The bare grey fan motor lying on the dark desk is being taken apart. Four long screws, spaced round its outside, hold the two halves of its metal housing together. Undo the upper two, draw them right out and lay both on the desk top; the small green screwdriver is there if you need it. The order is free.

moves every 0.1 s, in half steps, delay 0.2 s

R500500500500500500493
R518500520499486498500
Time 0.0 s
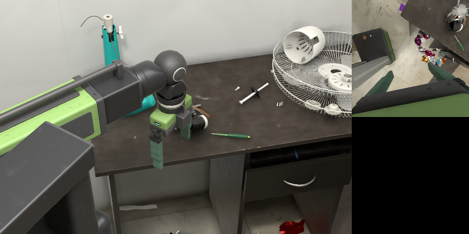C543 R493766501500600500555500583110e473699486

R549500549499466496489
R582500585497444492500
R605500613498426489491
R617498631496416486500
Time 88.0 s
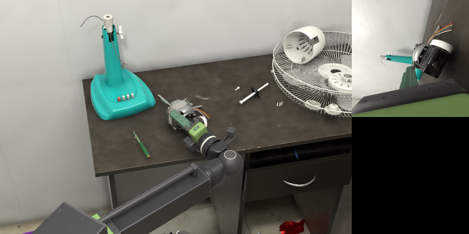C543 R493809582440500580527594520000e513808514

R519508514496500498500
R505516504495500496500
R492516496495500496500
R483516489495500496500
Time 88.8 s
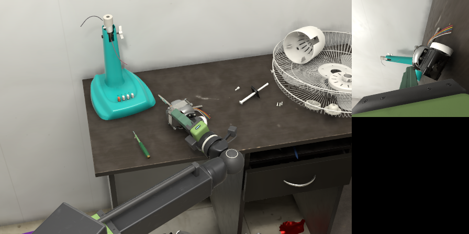C543 R493809582440501580528594519000e514808514

R519482514506500506500
R523486516
hold
hold
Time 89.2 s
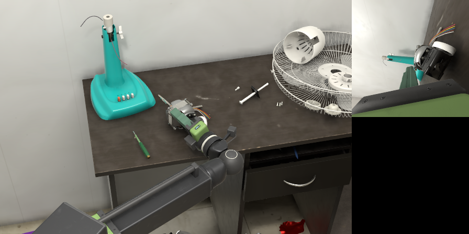C543 R495807583440498580526594522000e515808515

hold
hold
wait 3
R502498496493500512510
R505498489484500523508
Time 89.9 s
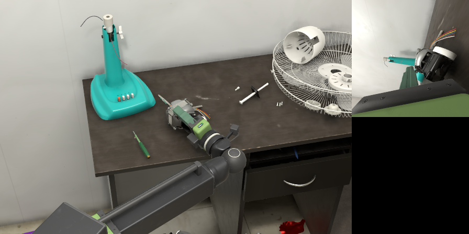C543 R496807584440498580526594522000e516808516

R506498487472498538500
R503502486462498551500
R498504487451498561504
R495508489446498567507
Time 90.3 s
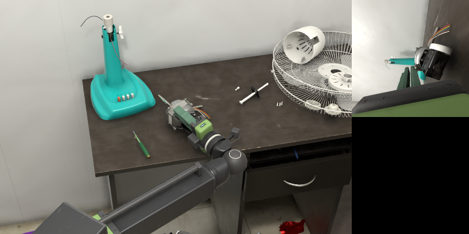C543 R496807582440497580510599511006e516808514

R493510490442498569500
R495512492441498570500
R496514493442500569500
R496514498447500561500
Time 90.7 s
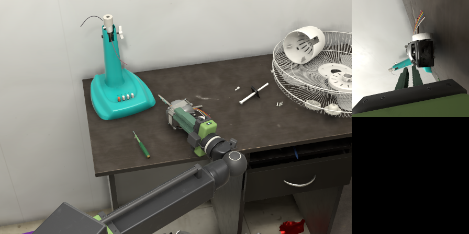C543 R496808581440499580475595482013e516808513

R493512507462502544500
R489510517476500525500
R489506517
R492504513497500502487
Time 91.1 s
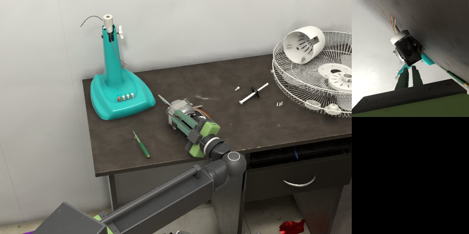C543 R495810581440502580451578461013e515808513

hold
hold
R500500500500500500500
hold
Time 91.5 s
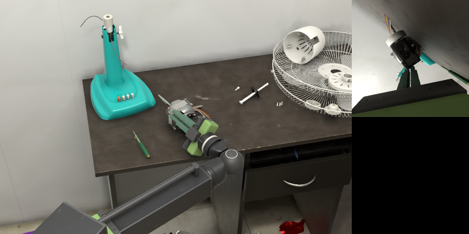C543 R494810583440503580450576459006e514808515

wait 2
R502500499
R502500496
R504500492
R508500490
R512500485
R514500481
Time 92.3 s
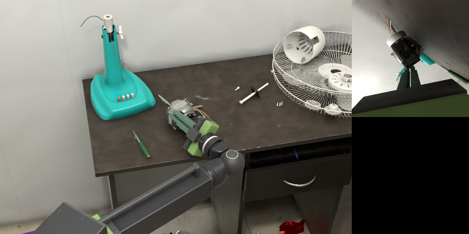C543 R494810582440503580450576459006e515808514

R516502477
R520502475
R520502475
R517500479
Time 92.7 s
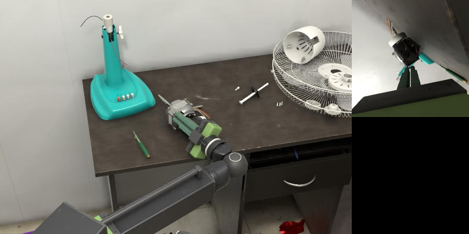C543 R497810579440503580450576459006e517808511

R510500486
hold
hold
R502500499
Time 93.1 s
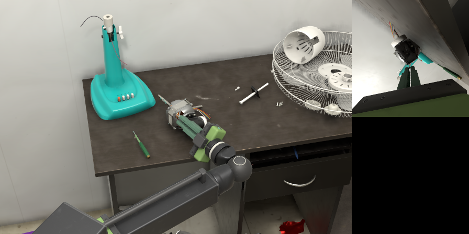C543 R499810576440503580450576459006e519808509

hold
hold
R504500492498502504500
R511500483494502509500
R518498476488504518500
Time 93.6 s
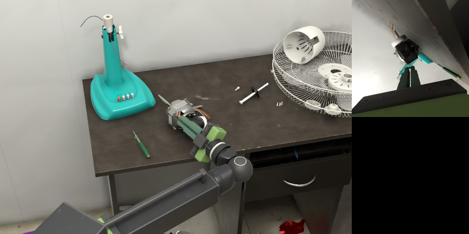C543 R499810576440503580450576459006e519808508

R526498474482506526500
R533498471475508535500
R537498469473510542500
R540498466468512550500
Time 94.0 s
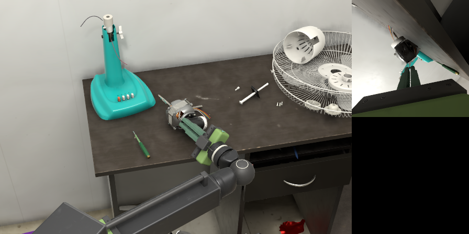C543 R502810572441503581442568456006e521808504

R539500465466514554500
R526506466461518557500
R506516470460520555500
R473528477459522546500
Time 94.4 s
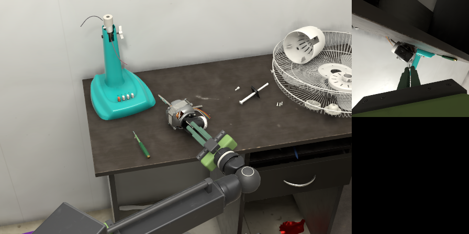C543 R508810567446502584425543450006e523808497

R444540484461522535500
R422548491465520523500
R414552497468518516500
R422554501469514508500
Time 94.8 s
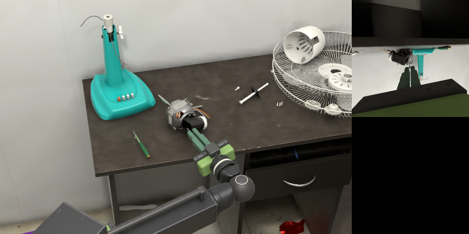C543 R504814564454508589412512454006e511808491

R436554501473512503500
R461552502477508498500
R477544501481504496500
R491530501
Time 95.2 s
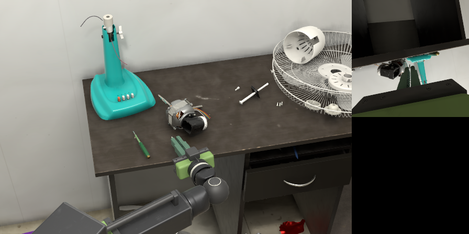C543 R493822563461520590408501460006e497808490

R497518499493500497511
R500508500
hold
hold
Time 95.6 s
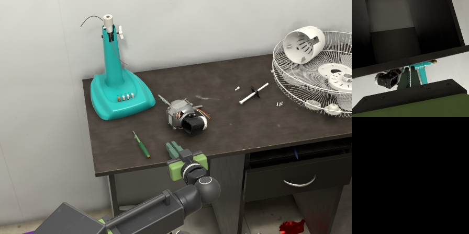C543 R491826564462527589408500461016e495808491

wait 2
R503484493507498500500
R510468489516498499496
R518452495528492491500
R528444510536488479497
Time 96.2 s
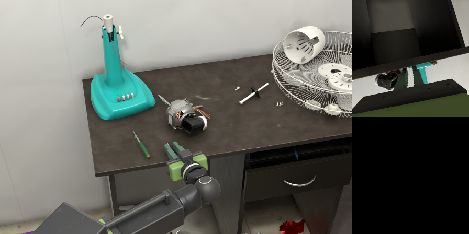C543 R491826563462526589408500461016e496808490

R535440532545482466500
R542440549550480455500
R545438561556478447500
R548438569561478441497
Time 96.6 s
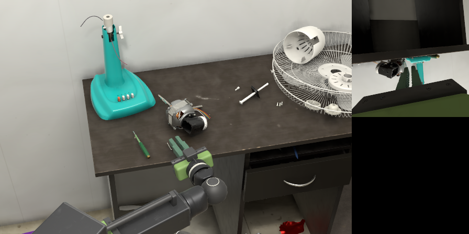C543 R495818565458514590412518456009e504808493

R548438574565480438500
R550438577568484436495
R548442576568488436500
R548448576567490434500
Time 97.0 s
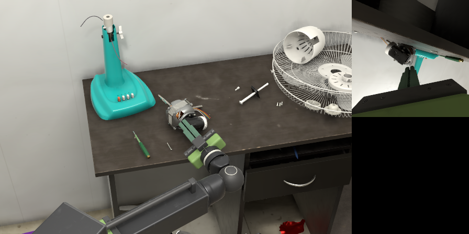C543 R503809575450501587429557459000e517808506

R540460572564492434500
R533474569560494434500
R520498559547496436500
R507520548533500440500
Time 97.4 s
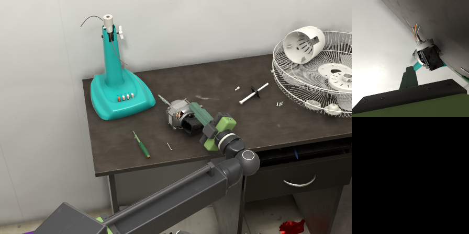C543 R510802587443490581457588481000e528808520

R496538534519500449500
R491542523510502457500
R492532513
R494520506
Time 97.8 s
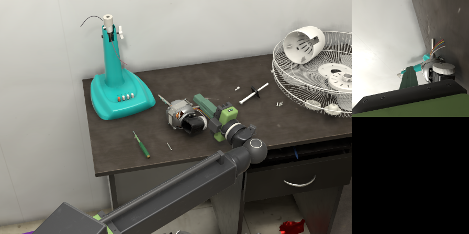C543 R511804594439494579487599498000e531808527

hold
R498504501499500498500
hold
hold
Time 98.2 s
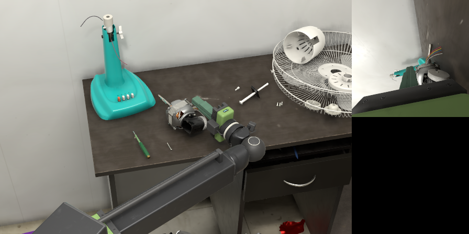C543 R510807595439498580495600500000e531809527

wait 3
R498508501495500496500
R496516501494500494500
R491518497494500494500
R485512491
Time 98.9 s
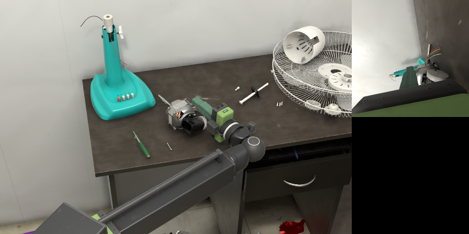C543 R510808596439500580497600498000e530808527

R480510487
R476508485
R480500487500498500500
R488492493502498503500
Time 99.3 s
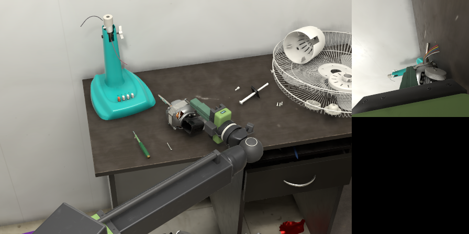C543 R508809594440500580497600498000e528809526

R507490507
R522494519
R524506518498500497500
R515516512494500494500
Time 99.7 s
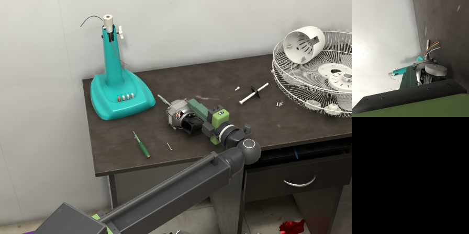C543 R508807594439498580496600499000e528809526

R500516500
R488512493
R482512488
R476508485
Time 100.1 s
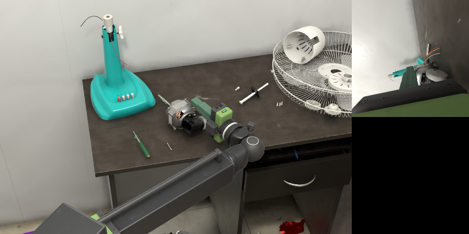C543 R510809595440500580497600498000e530809527

R480500487500498500500
R488492493504498502500
R506490506
R521494517501500502500
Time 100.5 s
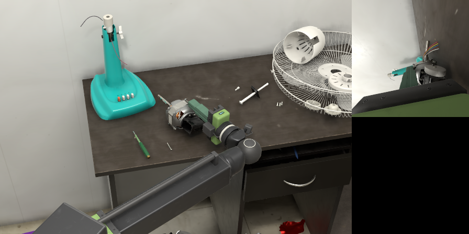C543 R507808593440499580497600498000e527809525

R524506518496500498500
R515516512492500496500
R498516501
R488512493
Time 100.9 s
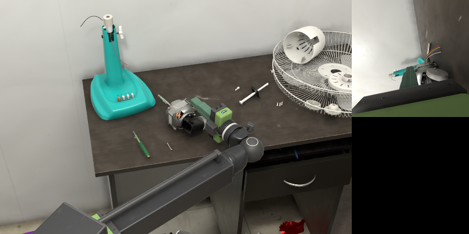C543 R510808595439499579496600498000e530809527

R480510487
R476506485
R478500485500498500500
R488492493504498502500
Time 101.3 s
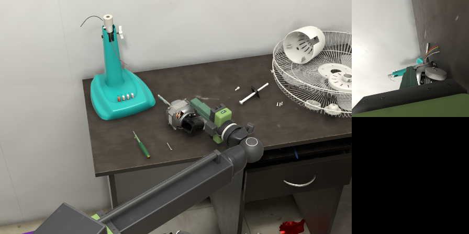C543 R508808594440500580497600498000e528809526

R506492506
R522492519
R525496520
hold
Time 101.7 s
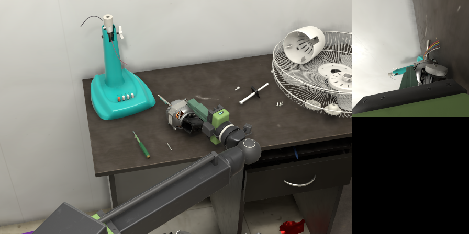C543 R508808594439498579496600499000e528809526

hold
hold
hold
hold
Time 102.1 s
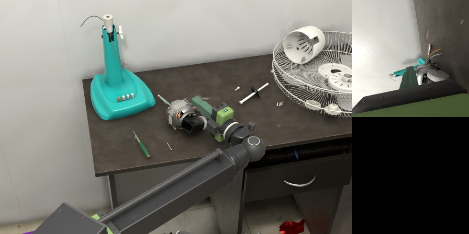C543 R510807596439498579496600500000e531809528

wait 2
R498508501496500498500
R497518499494500494500
R491518494
R485512488495500496500
R478510485
R476506485
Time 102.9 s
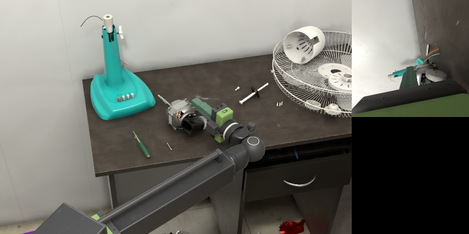C543 R509809595440500580497600498000e530809527

R480498487500498500500
R488492493502498503500
R507492507
R524494518
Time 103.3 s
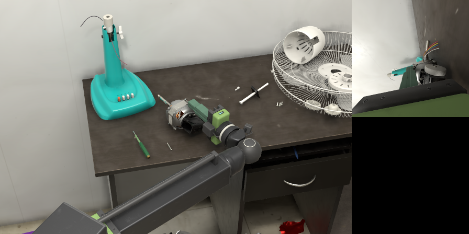C543 R507808593439500580497600498000e527808525

R525508520499500498500
R515518512495500496500
R497518499
R487510492
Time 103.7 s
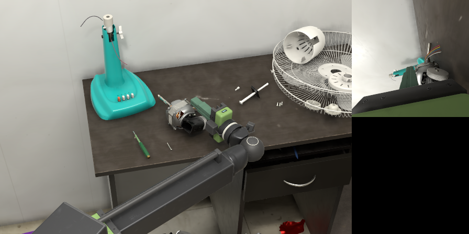C543 R510808595439500579497600498000e530809527

R478508485
R477506484
R481500486500498500500
R490492492503498501500
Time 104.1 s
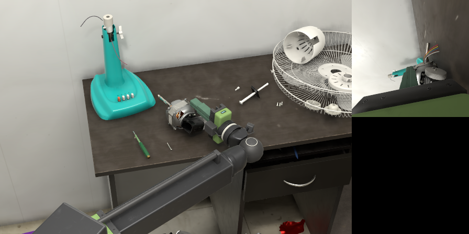C543 R508808594440500580497600498000e528809526

R506490506504498502500
R521494517503500501500
R522506519496500498500
R515516512494500494500
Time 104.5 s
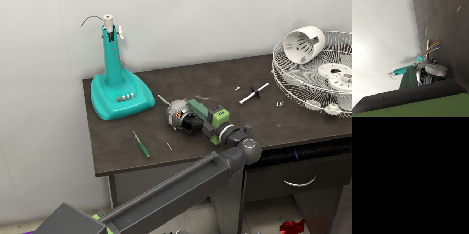C543 R508807594439498579496600499000e528809526

R500516500
R487510492
R481508486496500498500
R475506483
